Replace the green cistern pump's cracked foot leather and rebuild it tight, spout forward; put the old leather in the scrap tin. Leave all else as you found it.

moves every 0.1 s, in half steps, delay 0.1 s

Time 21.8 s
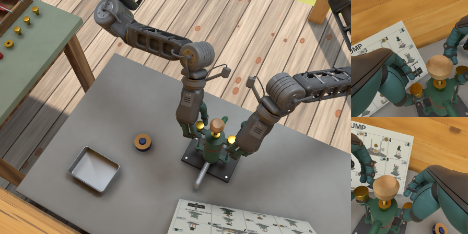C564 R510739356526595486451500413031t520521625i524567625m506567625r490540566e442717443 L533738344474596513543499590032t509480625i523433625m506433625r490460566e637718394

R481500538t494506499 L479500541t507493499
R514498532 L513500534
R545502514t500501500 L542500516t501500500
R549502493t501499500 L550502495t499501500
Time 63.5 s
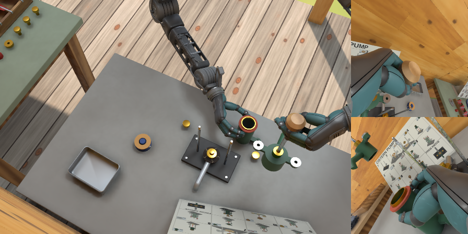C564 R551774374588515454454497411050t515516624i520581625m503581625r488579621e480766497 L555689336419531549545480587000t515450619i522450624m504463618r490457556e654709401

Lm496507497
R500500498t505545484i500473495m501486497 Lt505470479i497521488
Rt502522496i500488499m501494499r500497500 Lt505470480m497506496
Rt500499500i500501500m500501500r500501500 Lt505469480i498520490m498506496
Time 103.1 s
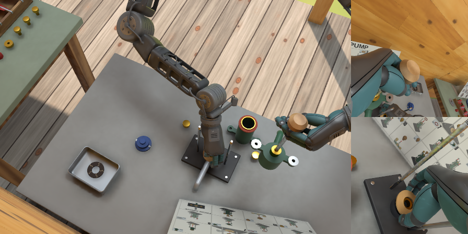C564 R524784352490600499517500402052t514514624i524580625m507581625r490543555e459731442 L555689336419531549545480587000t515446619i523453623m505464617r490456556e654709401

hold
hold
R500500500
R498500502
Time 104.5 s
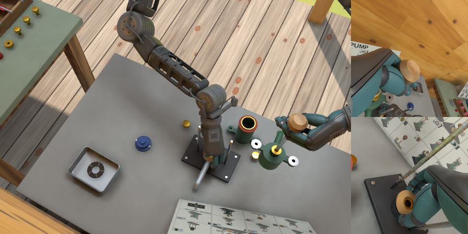C564 R524785352490600499517500402052t514514624i524580625m507581625r490543555e460731442 L555689336419531549545480587000t515446619i523453623m505464617r490456556e654709401

R500508500t502512499m499494499
R500510500
R500510498t501509499i500496500m500496499
R500506498t500503500i500499500m500499500
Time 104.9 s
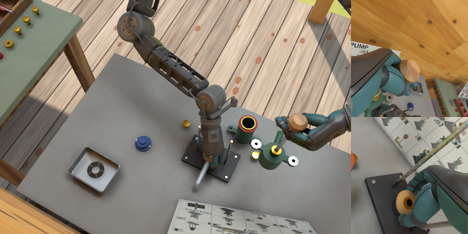C564 R524786352490600498518500402052t515514624i524580625m506581625r490543555e460732442 L555689336419531549545480587000t515446619i523453623m505464617r490456556e654709401

Rt499499500i500501500m501501500
Rt499497500i500503500m500503500
Rt499495500i500505500m500505500
Rt500493500i500506500m500506500r500498504
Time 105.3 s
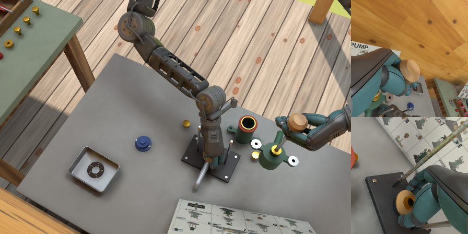C564 R523787352490600499517500402056t515512624i524583625m506583626r490543555e460732442 L555689336419531549545480587000t515446619i523453623m505464617r490456556e654709401

Rt500495500i499503500m500503500r500499505
Rt501498500r500499505
Rm500499500r500499506
Rr500499505
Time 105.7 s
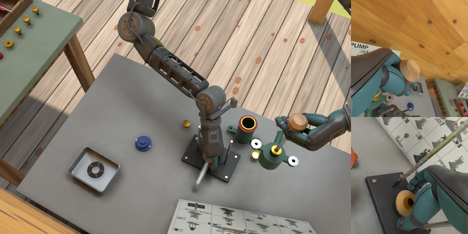C564 R523787352490600499517500402066t515506624i524587625m506588626r490542560e460732442 L555689336419531549545480587000t515446619i523453623m505464617r490456556e654709401

Rr500499505
hold
hold
R500488500
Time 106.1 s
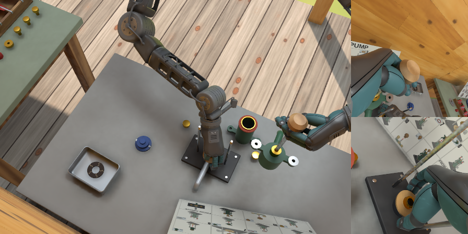C564 R523787352490600499517500402065t515507624i523587625m506587626r490540566e460732442 L555689336419531549545480587000t515446619i523453623m505464617r490456556e654709401

R500474502t500505500i500495500m500495500
R498464513
R497464529t500505500i500495500m500495500
R493476560t500504500i500495500m500495500e457502522
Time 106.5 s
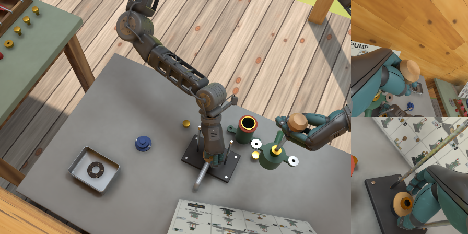C564 R523782354490600498518500402057t515511624i523582625m506583626r490540566e457731443 L555689336419531549545480587000t515446619i523453623m505464617r490456556e654709401

R492490587t500504500i500495500m500495500
R491500603t500504500
R493502601500502500500t500504500m500498499
R497504568500516500500t500502500m500499500
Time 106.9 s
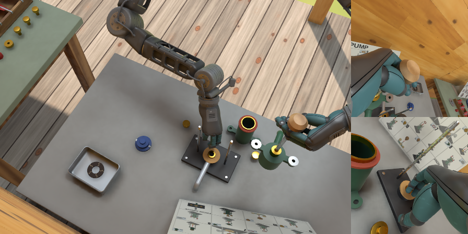C564 R522779373490600498517500402048t515515624i523577625m506578626r490540566e447734452 L555689336419531549545480587000t515446619i523453623m505464617r490456556e654709401

R502504530500530500500t500503500i500498500m500498500r500500499
R505504507502536500500t499500500i501500500m500501500r500499500e527514493
R505506505502536500500m500501500r500499500e531512490
R503506506500536502500t500499500i500501500m500501500r500500501
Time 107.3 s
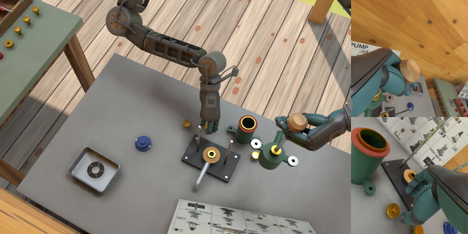C564 R522780380491600500497500400044t515517624i524576625m506577625r490540566e450738453 L555689336419531549545480587000t515446619i523453623m505464617r490456556e654709401

R505508507500536502500
R505506505500534500500
R505506503500530500500
R503504504500524500500
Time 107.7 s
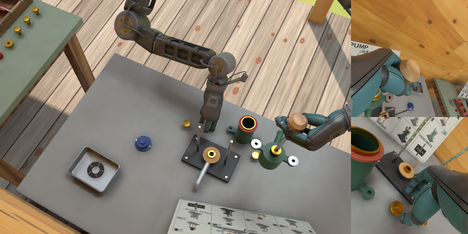C564 R523782381491600503472500404046t515516624i524577625m506577625r490540567e457741452 L555689336419531549545480587000t515446619i523453623m505464617r490456556e654709401

R500502502500514500500
R500500500500506500500
hold
Li494523485
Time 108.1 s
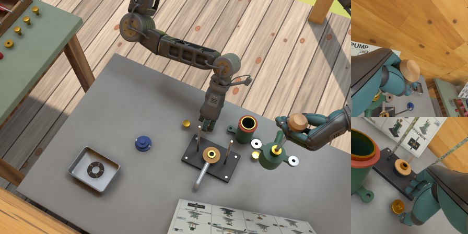C564 R523782382491600504464500407046t515516624i524577625m506577625r490540567e459742452 L555689336419531549545480587000t515446619i523453623m505464617r490456556e654709401

hold
hold
R502508498 Li494522486
R501516496
R501526496
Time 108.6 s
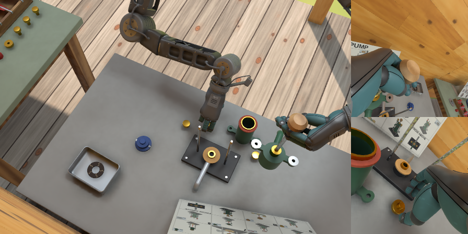C564 R523784382491599504464500407046t515516624i524577625m506577625r490540567e460743452 L555689336419531549545480587000t515446619i523453623m505464617r490456556e654709401

R499530496
R500532498e501502504
R500530498e500502502
R500524498
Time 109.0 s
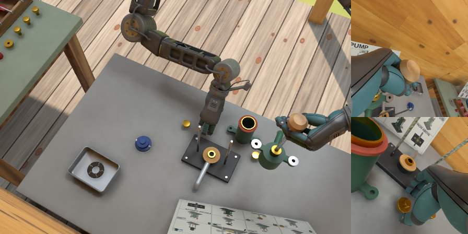C564 R523790381491599504464500407046t515516624i524577625m506577625r490540567e460743453 L555689336419531549545480587000t515446619i523453623m505464617r490456556e654709401

R500518500
R500510500
hold
hold
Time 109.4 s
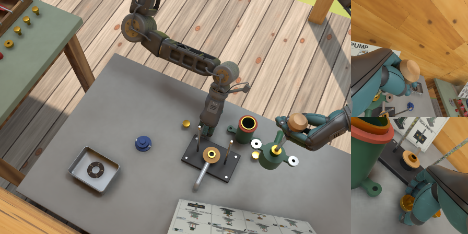C564 R523793382491599504464500407046t515516624i524577625m506577625r490540567e460744454 L555689336419531549545480587000t515446619i523453623m505464617r490456556e654709401

Rt500506500i500494500m500494500
Rt500512500i500488500m500488500
Rt500506500i500494500m500494500
Rt500505499m500498499r500500499
Rt501508498i499498499m500498498r500500497
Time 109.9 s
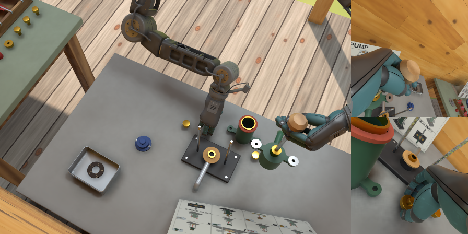C564 R523793381491600504464500407031t515523625i524569626m506570626r490540567e460744454 L555689336419531549545480587000t515446619i523453623m505464617r490456556e654709401

Rt501511498i499496499m500496499
Rm500495499r500500497
Rt500509498i500494499m500494499r500500497
Rt500510498i500493499r500500497
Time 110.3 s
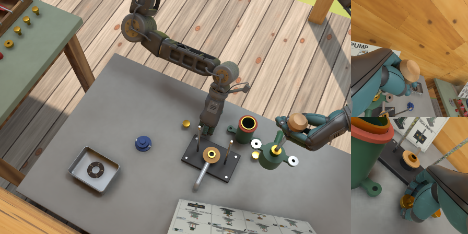C564 R523793382491600504464500407029t516526624i523570625m506570625r490540563e460744454 L555689336419531549545480587000t515446619i523453623m505464617r490456556e654709401

Rr500500497
Rr500500497
R500498498
R500488498i499495499r500501497
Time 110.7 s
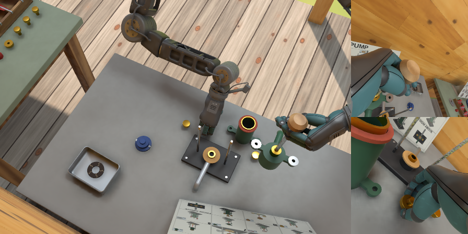C564 R523793381491600504464500407028t515525624i524569625m506569625r490540559e460744454 L555689336419531549545480587000t515446619i523453623m505464617r490456556e654709401

R502476498
R501454496
R507440493r500501499
R520440476
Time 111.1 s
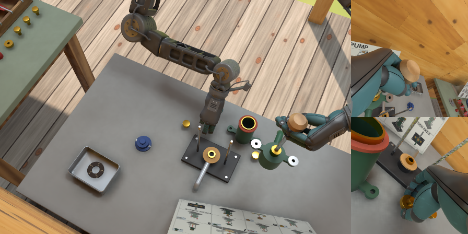C564 R523786381491600504464500407028t515525624i524569626m506569625r490541557e460743452 L555689336419531549545480587000t515446619i523453623m505464617r490456556e654709401

R534452455e538476456
R536470434r500501499e548472452
R526486424e545474459
R502496426e531478472
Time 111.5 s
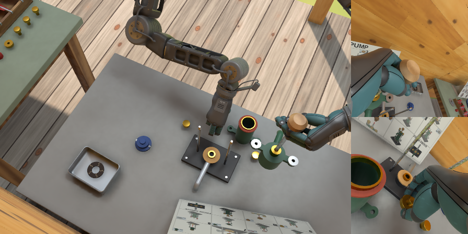C564 R529778371491599504464501407028t515525624i524569626m506569625r490542556e469738443 L555689336419531549545480587000t515446619i523453623m505464617r490456556e654709401

R481500432e514480479
R469500435e505480483
R470500439e505482485
R479502455
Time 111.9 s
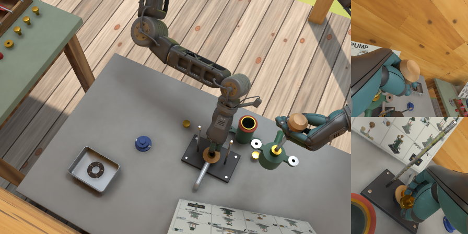C564 R526778357491599504464501407028t515525624i524569626m506569625r490543556e471733439 L555689336419531549545480587000t515446619i523453623m505464617r490456556e654709401

R487506474
R494504489
hold
hold
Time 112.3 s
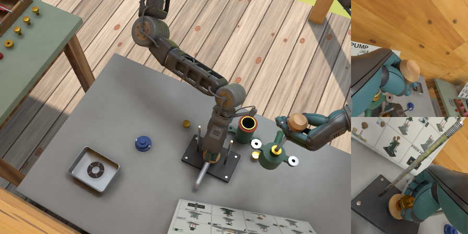C564 R523779352491599504464501407028t515525624i524569626m506569625r490543556e472733438 L555689336419531549545480587000t515446619i523453623m505464617r490456556e654709401

hold
R500502498
R499504496
R499506496
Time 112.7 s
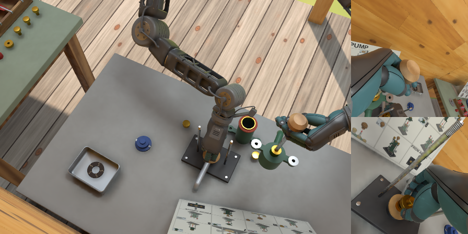C564 R523780352491600504464500407028t515525624i524569626m506569625r490543556e472733438 L555689336419531549545480587000t515446619i523453623m505464617r490456556e654709401

R501504496
R501504496
hold
R500502498
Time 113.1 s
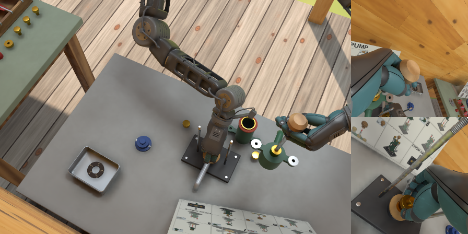C564 R523781352491600504464500407028t515525624i524569626m506569625r490543556e472733438 L555689336419531549545480587000t515446619i523453623m505464617r490456556e654709401

hold
R500502500
hold
R500500500
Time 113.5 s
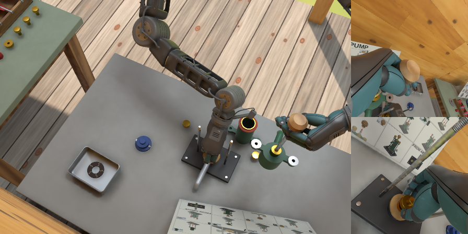C564 R523781352491600504464500407028t515525624i524569626m506569625r490543556e472733438 L555689336419531549545480587000t515446619i523453623m505464617r490456556e654709401

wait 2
R500500498
R499500496
hold
R500500498
R500500498
R500504498
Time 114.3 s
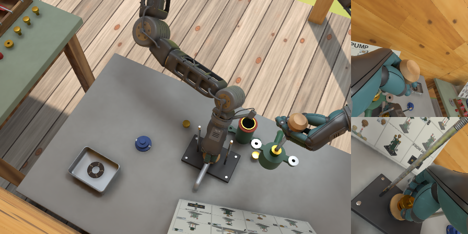C564 R523782352491600504464500407028t515525624i524568625m506569625r490543556e472733439 L555689336419531549545480587000t515446619i523453623m505464617r490456556e654709401

R500506498
R500508498
R500508498t501508498i500496499m500496499
Rt500503500i500499500m500499500
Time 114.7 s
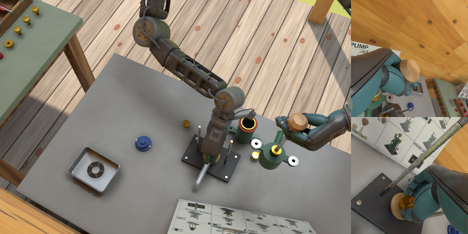C564 R523783352491600504464500407028t515525624i524568625m506569625r490543556e473734439 L555689336419531549545480587000t515446619i523453623m505464617r490456556e654709401

Rt500499500i500501500m500501500
Rt500497500i500504500m500503500
R500500498t500495500i500505500m500505500
Rt500493500i500507500m500507500r500498504
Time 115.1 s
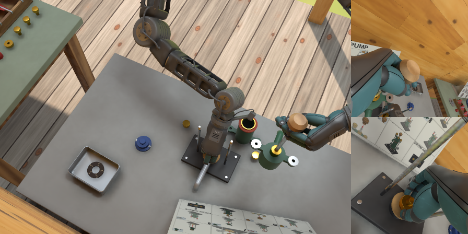C564 R523784352491600504464500407033t515523624i524571626m506571625r490543556e473734439 L555689336419531549545480587000t515446619i523453623m505464617r490456556e654709401

Rt500495500m500505500r500497506 Lt515469476
Rr500497507
Rr500499506
Rr500500504
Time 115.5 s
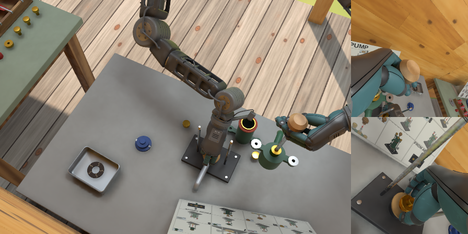C564 R523784352491600504464500407044t515517624i524577626m506577625r490540562e473734439 L555689336419531549545480587000t515446619i523453623m505464617r490456556e654709401

Rr500501503
Ri500499500
hold
hold
R502486498
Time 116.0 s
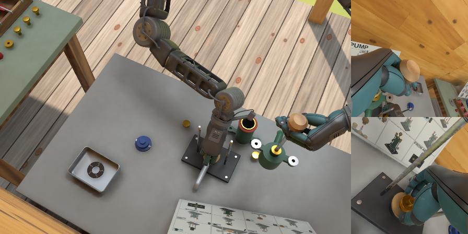C564 R523784352491600504464500407044t515517624i524576626m506577625r490540566e473734439 L555689336419531549545480587000t515446619i523453623m505464617r490456556e654709401

R502472502t500494500i500506500m500506500
R507460513t500485500i500515500m500515500
R514458530
R528466560e485506509
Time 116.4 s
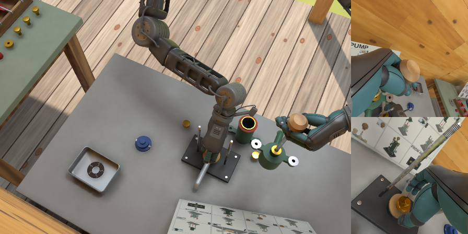C564 R525776355491600504464500407068t515506625i524588626m507589626r490541566e471733439 L555689336419531549545480587000t515446619i523453623m505464617r490456556e654709401

R538478584e485516517
R540488592500500498500e488524523
R536490585497500494500e490526524
R519494555493502485500
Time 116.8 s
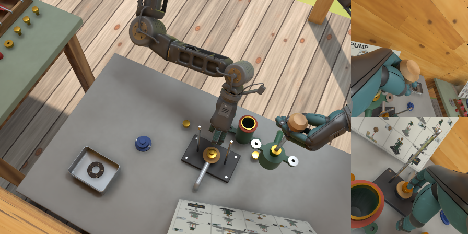C564 R532773372493600502464499407074t515502624i524591626m507591625r490541566e468738443 L555689336419531549545480587000t515446619i523453623m505464617r490456556e654709401

R505498526489502474500
R495500507488502468500
R495500505485502466500
R495500507485502466500
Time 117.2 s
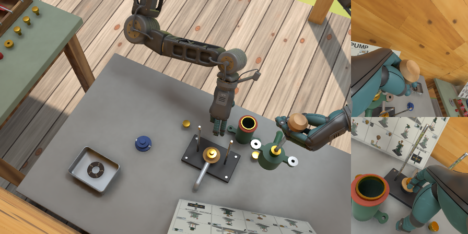C564 R533772376514599493462499407074t515502624i524591626m507591625r490541566e461743452 L555689336419531549545480587000t515446619i523453623m505464617r490456556e654709401

R497502507485502464500
R497502507483502465500e461520552
R495502507483502466500
R495502507483502466500
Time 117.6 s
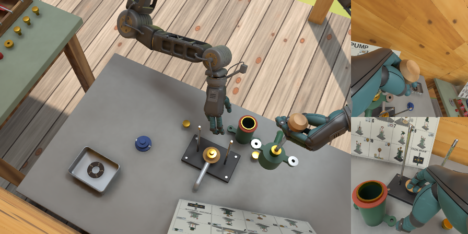C564 R534772377537591482460498408074t515502624i524591626m507591625r490541566e454748462 L555689336419531549545480587000t515446619i523453623m505464617r490456556e654709401

R497502507485502466500
R497502507485502466500
R497502507483502466500
R497504507483502466500
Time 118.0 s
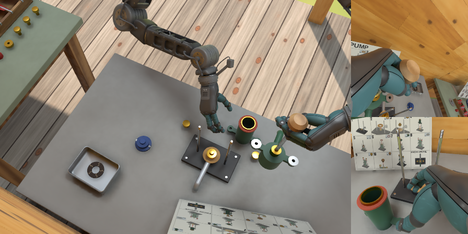C564 R534772379557577472458498409074t515502624i524591626m507591625r490541566e449751474 L555689336419531549545480587000t515446619i523453623m505464617r490456556e654709401

R497504507483500465500
R497504507483500465500e490512555
R497504507483502466500
R499504506485502466500
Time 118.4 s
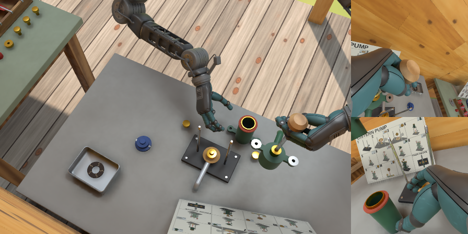C564 R534772380574557464457498410074t515502624i524591626m507591625r490541566e447754486 L555689336419531549545480587000t515446619i523453623m505464617r490456556e654709401

R499506506485502466500
R499506506483502466500
R499504506483502466500
R501506506486502468500
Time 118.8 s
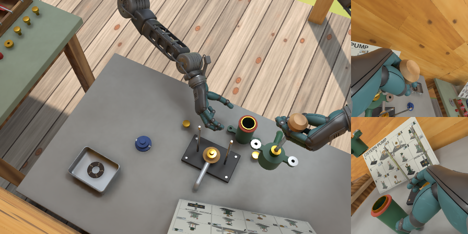C564 R534772382584533458456499410074t515502624i524591626m507591625r490541566e453759497 L555689336419531549545480587000t515446619i523453623m505464617r490456556e654709401

R501504504488502470500
R500504502490502478500
R498502500493502487500
R500500500
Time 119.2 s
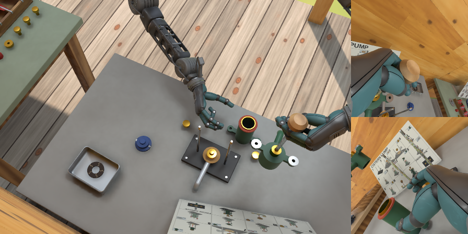C564 R534772382588516455455500411074t515502624i524591626m507591625r490541566e460762504 L555689336419531549545480587000t515446619i523453623m505464617r490456556e654709401

R500500498500500498500
hold
hold
hold
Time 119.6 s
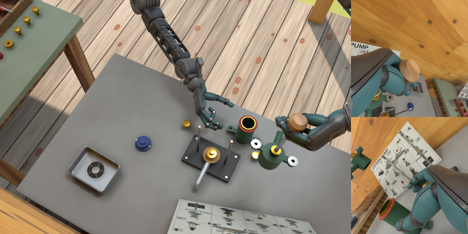C564 R534772382588515455454500411074t515502624i524591626m507591625r490541566e461763504 L555689336419531549545480587000t515446619i523453623m505464617r490456556e654709401

hold
hold
Rt500499500i500502500
Rt500496500i499506500m499503500r500498508
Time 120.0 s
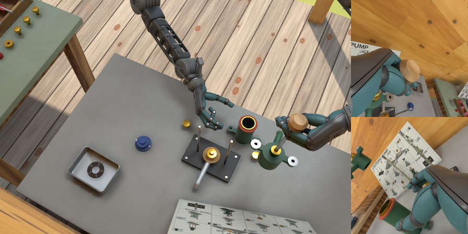C564 R534772382588515455454500411074t515502624i524591626m507591625r490541566e461763504 L555689336419531549545480587000t515446619i523453623m505464617r490456556e654709401

Rt500491500i498511500m499508501r499505532
Rt500488499i497511499m498513500r498529552
Rt500490498i498508498m498512499r499556547
Rm499507499r499561524 Lt514470475m499506494
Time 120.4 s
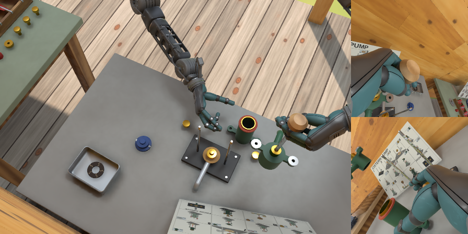C564 R534772382588515455454500411096t515490624i521603625m505603626r490564618e461763504 L555689336419531549545480587000t515446619i523453623m505464617r490456556e654709401

Ri500503499r498536505 Li495522487m498506494
Rt500499500m500501500r499518498 Lt513470474m498505494
Rr499507499 Lt512471475i496521488m498504495
Lt513471476i496522487m498504496
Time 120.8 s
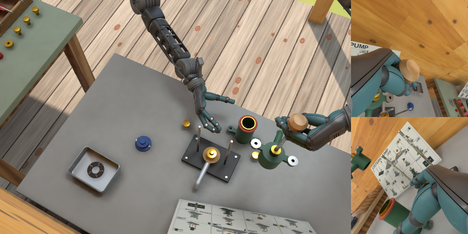C564 R534772382588515455454500411096t515487623i521605624m504606625r488605622e461763504 L555689336419531549545480587000t515445618i522453623m504464615r490456556e654709401

hold
Lt514471477i496522487m499505498
hold
hold
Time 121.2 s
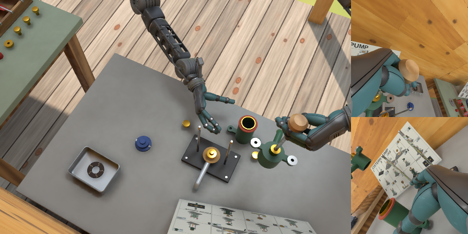C564 R534772382588515455454500411096t515488623i521605624m504606625r487606622e461763504 L555689336419531549545480587000t515445618i522453623m504465616r490456556e654709401

Li495522486
Lt515471478i495523486m500506497
hold
Li494522486
Rt500502501i500498501m500497500r500498500 Lm499506496
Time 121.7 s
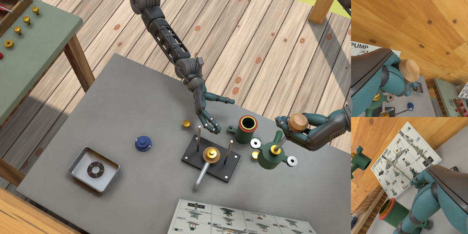C564 R534772382588515455454500411096t515488623i521605624m504606625r487606622e461763504 L555689336419531549545480587000t515445618i522453623m505465617r490456556e654709401

R506500497t500511501i500488501m500487500r500488500
R515500493t500512501
R530502486500502500500t500510501i500493500m500499500r500493500
R541504480500504500500t500515503i500495501m500499501r500497500
